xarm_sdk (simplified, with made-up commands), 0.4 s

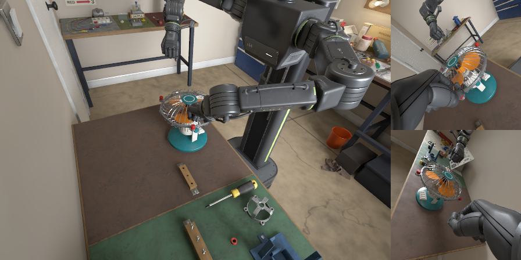R 447 -191 243, 0 0 -100, 64 77 0, 0, tips 29 55 85, 17 35 54, 5 33 53, -8 31 50, -18 32 46. L 546 192 208, 0 -9 -100, 9 99 -9, 0, tips 29 -54 85, 17 -35 53, 5 -34 55, -9 -32 50, -19 -31 46. Base. Camera 848 593 651, -42 -60 -68, -85 53 6
right.set_servo_cartesian([446.5, -190.7, 242.8, 179.9, -0.1, 140.2])
right.set_gripper_position(0)
right.move_thumb(29.2, 54.9, 85.4)
right.move_index(17.3, 35.1, 53.6)
right.move_middle(4.7, 33.5, 53.3)
right.move_ring(-8.4, 31.3, 49.6)
right.move_little(-18.4, 31.6, 45.8)
left.set_servo_cartesian([545.7, 191.6, 208.3, -174.9, 0.2, 174.7])
left.set_gripper_position(0)
left.move_thumb(28.9, -54.4, 85.3)
left.move_index(17.4, -35.1, 53.2)
left.move_middle(4.9, -34.0, 54.9)
left.move_ring(-8.6, -31.6, 49.6)
left.move_little(-18.6, -31.2, 46.1)
base.move(0.0, 0.0, 0.0)

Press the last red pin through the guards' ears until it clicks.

right.set_servo_cartesian([445.9, -189.0, 242.8, 179.9, -0.1, 140.2])
right.move_thumb(29.4, 55.1, 85.2)
right.move_index(17.4, 35.5, 53.9)
right.move_middle(4.7, 33.6, 53.6)
right.move_ring(-8.4, 31.3, 49.8)
right.move_little(-18.3, 31.6, 45.8)
left.set_servo_cartesian([522.3, 292.7, 245.7, -179.7, -0.1, 198.7])
left.move_thumb(28.6, -54.5, 85.1)
left.move_middle(5.2, -33.6, 54.7)
left.move_little(-18.4, -31.1, 46.0)
base.move(-0.2, -0.1, 0.0)
